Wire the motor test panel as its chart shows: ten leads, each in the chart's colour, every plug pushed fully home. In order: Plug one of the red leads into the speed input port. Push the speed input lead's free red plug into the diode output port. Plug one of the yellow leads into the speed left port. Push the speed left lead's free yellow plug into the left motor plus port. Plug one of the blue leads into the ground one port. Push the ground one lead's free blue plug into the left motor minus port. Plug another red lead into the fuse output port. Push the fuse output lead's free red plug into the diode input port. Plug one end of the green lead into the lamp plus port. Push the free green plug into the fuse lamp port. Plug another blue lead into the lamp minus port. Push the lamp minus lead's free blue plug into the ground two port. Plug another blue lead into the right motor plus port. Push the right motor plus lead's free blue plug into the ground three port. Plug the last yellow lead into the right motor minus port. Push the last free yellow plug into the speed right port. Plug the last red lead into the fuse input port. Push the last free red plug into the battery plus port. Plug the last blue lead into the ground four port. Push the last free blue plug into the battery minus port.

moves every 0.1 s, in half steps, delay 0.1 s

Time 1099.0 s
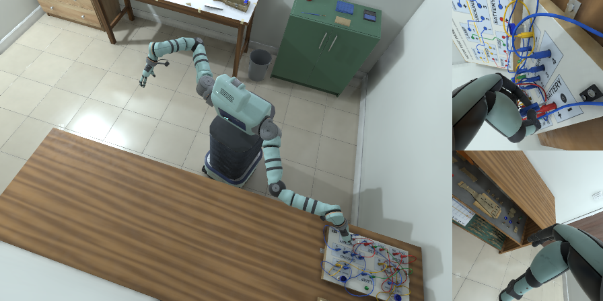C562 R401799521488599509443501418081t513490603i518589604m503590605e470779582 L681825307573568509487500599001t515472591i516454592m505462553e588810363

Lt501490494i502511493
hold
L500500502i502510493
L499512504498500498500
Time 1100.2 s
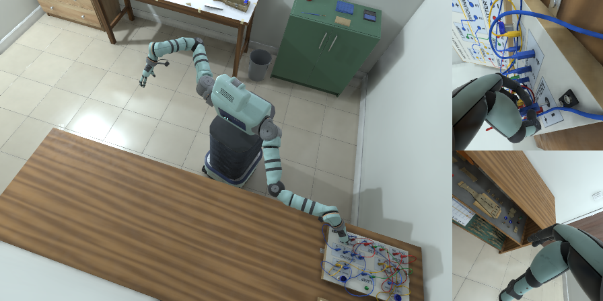C562 R401799521488599509443501418081t513490603i518589604m503590605e470779582 L682833307574567508487503599002t515473590i517454592m505462552e589815364

L496502501
L494502503t502487494i501512492m500500501
L494504503t502485492i501514490
Lt503483490i503516488
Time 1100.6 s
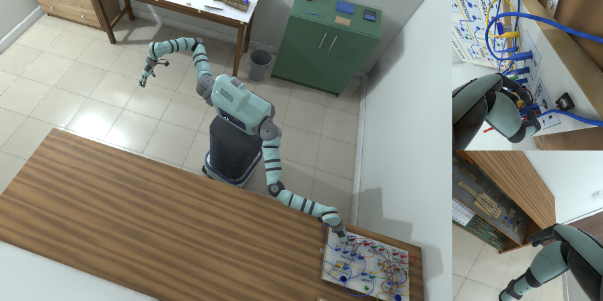C562 R401799521488599509443501418081t513490603i518589604m503590605e470779582 L682834307574567507487503599002t514472590i517454592m505462552e588816364

Lt504481489i504518487
Lt504479487i505519485
Lt504478486i505520484
hold
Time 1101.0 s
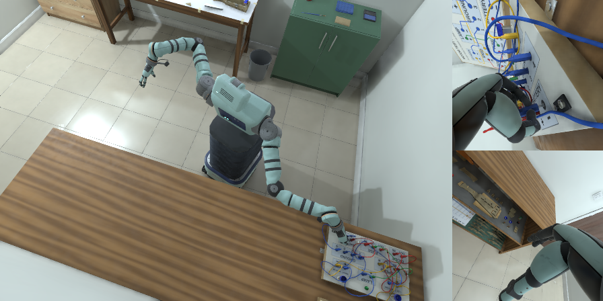C562 R401800521488599509443501418081t513490603i518589604m503590605e469779582 L681834307574567507487503599002t514472590i515454592m505462553e588816364

L498504502
L497508504
L499512504
L501514504
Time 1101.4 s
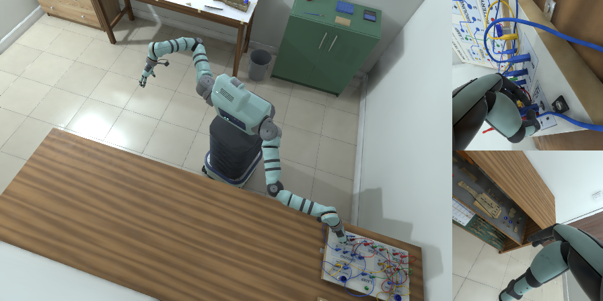C562 R401800521488599509443501418081t513490603i518589604m503590605e469779582 L681835307574567507487503599001t514472590i515453592m505462553e587817364

L501516504
L501520504
L501520504
L503520505i506522482
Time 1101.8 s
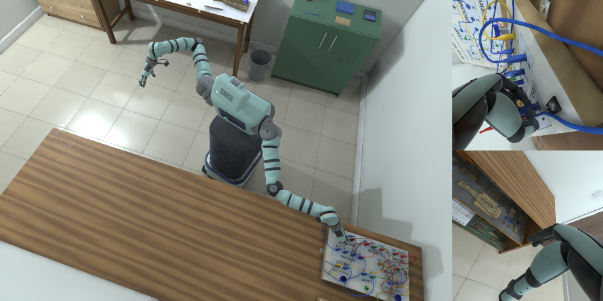C562 R400800521489599509443501418081t513490603i518589604m503590605e470779582 L681836307574567507487503599001t513470589i515452593m505462553e587818365

L501514504
L502514502
L502510500
L502504500
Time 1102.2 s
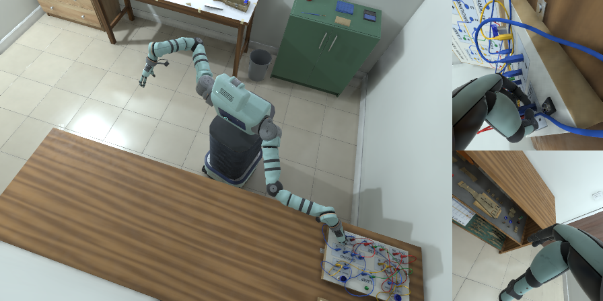C562 R400800521489599509443501418081t513490603i518589604m503590605e469779582 L681837308574567507487503599001t513470589i515451593m505462553e587819365

hold
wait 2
L502502502t503489494i503513492
L500498502t500501500i500501500
Li500499500
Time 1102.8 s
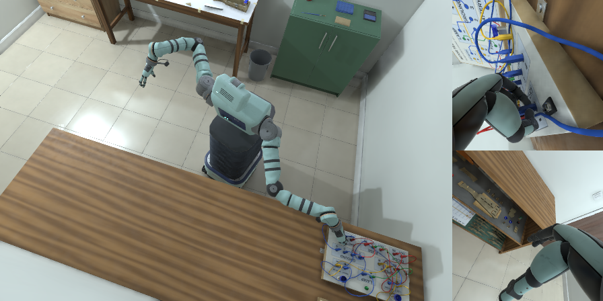C562 R400800521489599509443501418081t513490603i518589604m503590605e469779582 L681837307574567507487503599001t513470589i515451593m505462553e587818365

Lt500502500i500498500
Lt500502500i500498500
L502494502t500503500i500497500
L492480501t500508500i499491499m500501504
L480460501t501506501m500500505
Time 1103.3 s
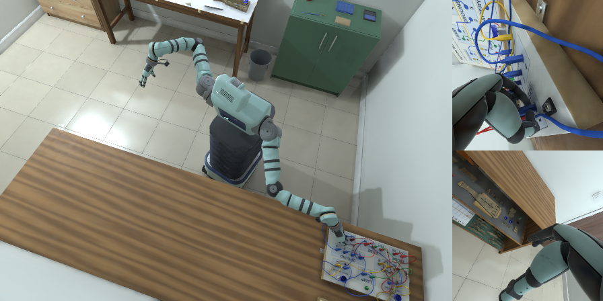C562 R401799521488599509443501418081t513490603i518589604m503590605e470779582 L681837307574567507488503599005t513473590i515449593m505462553e587818365

L468436500i499495499m500500505
L458416498i500499499m500500505
L452404497m500501504e458444486
L450400497i500501500m500501504e459440488
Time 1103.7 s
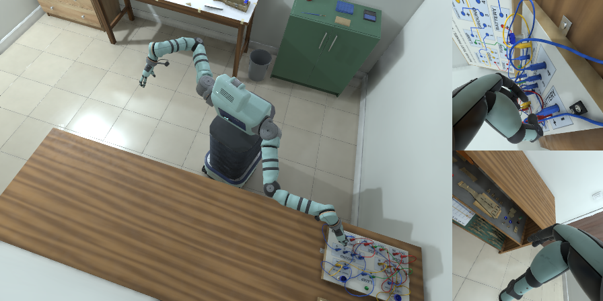C562 R401799521488599509443501418081t513490603i518589604m503590605e470779582 L674824307574567507488503599014t513479590i514441592m505463559e581812363

L446402496t501500500e461444492
L442408496
L440424496
L440442494
